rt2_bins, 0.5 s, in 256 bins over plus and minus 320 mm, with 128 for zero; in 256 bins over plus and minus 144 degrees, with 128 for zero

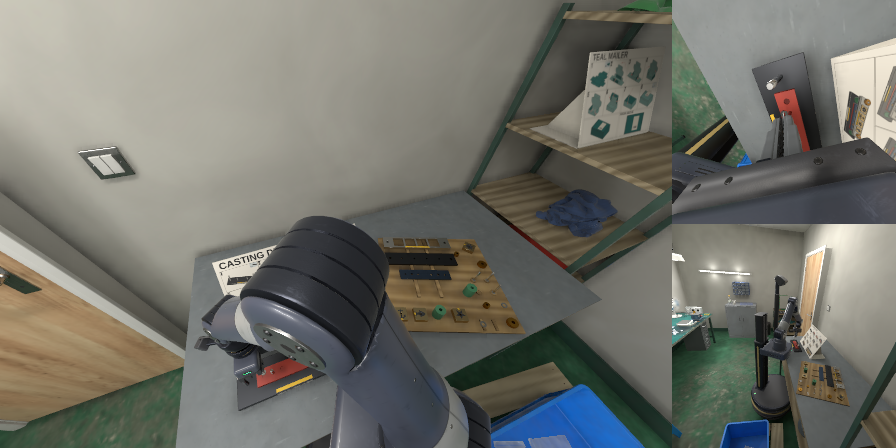R 135 382 113, -12 -8 -99, 86 49 -14, 4. Base. Head 9 45. Camera 20 168 765, 70 11 -71, 16 -99 0

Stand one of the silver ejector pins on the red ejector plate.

0 127 129 119 128 128 128 255 128 128 128 128 128
